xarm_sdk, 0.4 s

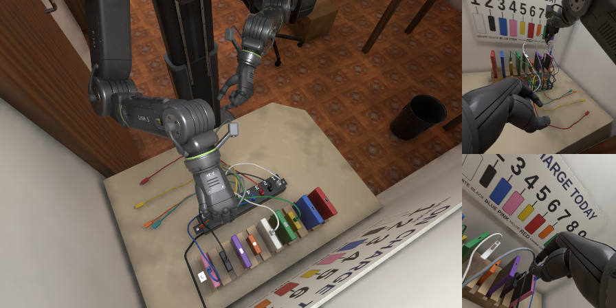R 587 -284 261, 32 -9 -94, 93 -17 34, 0, tips 15 31 104, 13 48 106, 5 38 53, -8 36 47, -19 35 43. L 315 -115 204, -19 -72 -66, -98 16 10, 10, tips 13 -23 104, 13 -56 105, 5 -36 62, -8 -34 55, -18 -33 50. Base. Camera 671 -340 759, -35 25 -90, 57 82 1
right.set_servo_cartesian([586.8, -284.2, 261.1, 160.4, 1.8, 79.1])
right.set_gripper_position(0)
right.move_thumb(14.7, 31.0, 104.3)
right.move_index(13.2, 47.6, 106.4)
right.move_middle(5.4, 37.7, 52.8)
right.move_ring(-8.2, 35.8, 47.3)
right.move_little(-18.6, 35.0, 43.1)
left.set_servo_cartesian([314.7, -115.4, 203.8, 171.4, -47.8, -93.0])
left.set_gripper_position(111)
left.move_thumb(12.5, -22.9, 104.4)
left.move_index(12.8, -56.0, 105.4)
left.move_middle(4.9, -36.0, 62.0)
left.move_ring(-8.2, -34.2, 55.4)
left.move_little(-18.3, -33.1, 50.2)
base.move(0.0, 0.0, 0.0)

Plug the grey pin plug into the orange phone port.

right.set_servo_cartesian([647.9, -249.5, 206.6, 175.1, -10.2, 84.1])
right.move_thumb(14.7, 45.0, 99.3)
right.move_index(15.3, 33.1, 101.2)
right.move_middle(5.3, 37.7, 52.7)
right.move_ring(-8.2, 36.0, 47.7)
right.move_little(-18.5, 35.0, 43.1)
left.set_servo_cartesian([314.6, -115.3, 203.9, 171.4, -48.0, -93.1])
left.set_gripper_position(110)
left.move_index(12.2, -55.7, 105.5)
left.move_middle(4.7, -36.2, 62.2)
left.move_ring(-8.2, -34.2, 55.1)
left.move_little(-18.0, -33.1, 49.4)
base.move(0.1, -0.1, 0.0)
